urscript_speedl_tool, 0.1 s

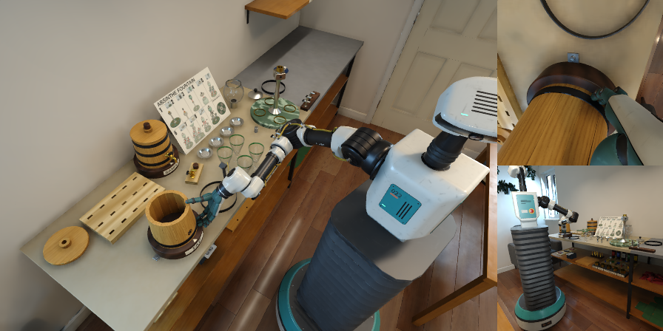R -197 910 602, -93 7 -37, 7 100 0, 96, tips 5 -15 120, 20 132 106, 3 136 106, -12 129 106, -30 123 85. Base. Camera 1857, 2 74 68, 100 -3 0

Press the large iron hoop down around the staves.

speedl(in_tool([-0.002, 0.017, -0.017, 0.00, 0.00, 0.00]), a=5)
rq_move(0)
set_thumb([0.019, -0.074, -0.053])
set_index([0.001, -0.011, 0.001])
set_middle([0.005, -0.025, 0.010])
set_ring([0.000, 0.000, 0.000])
set_little([0.000, 0.000, 0.000])
set_base([0.000, 0.000, 0.00])
